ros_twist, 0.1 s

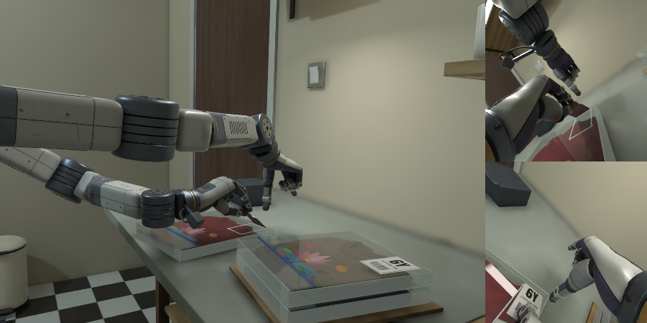R 814 -34 895, 15 5 -99, 94 30 16, 72, tips 15 -13 123, 15 106 124, 6 43 74, -10 40 66, -22 39 60. L 707 -33 879, 80 15 -58, -58 -2 -81, 0, tips 16 -39 124, 24 -52 125, 6 -52 125, -10 -42 59, -21 -40 53. Base. Camera 245 -830 1118, 49 86 -13, 87 -49 3

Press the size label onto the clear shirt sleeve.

right_twist: {linear: {x: -0.046, y: 0.068, z: -0.018}, angular: {x: 0.13, y: 0.04, z: 0.11}}
right_gripper: {position: 0.073}
right_thumb: {thumb_x: 0.000, thumb_y: 0.000, thumb_z: 0.000}
right_index: {index_x: 0.000, index_y: 0.000, index_z: 0.000}
right_middle: {middle_x: 0.000, middle_y: 0.000, middle_z: 0.000}
right_ring: {ring_x: 0.000, ring_y: 0.000, ring_z: 0.000}
right_little: {little_x: 0.000, little_y: 0.000, little_z: 0.000}
left_twist: {linear: {x: -0.006, y: 0.001, z: -0.027}, angular: {x: -0.12, y: 0.61, z: -0.03}}
left_gripper: {position: 0.000}
left_thumb: {thumb_x: 0.000, thumb_y: 0.000, thumb_z: 0.000}
left_index: {index_x: 0.000, index_y: 0.000, index_z: 0.000}
left_middle: {middle_x: 0.000, middle_y: 0.000, middle_z: 0.000}
left_ring: {ring_x: 0.000, ring_y: 0.000, ring_z: 0.000}
left_little: {little_x: 0.000, little_y: 0.000, little_z: 0.000}
cmd_vel: {linear: {x: 0.000, y: 0.000}, angular: {z: 0.00}}
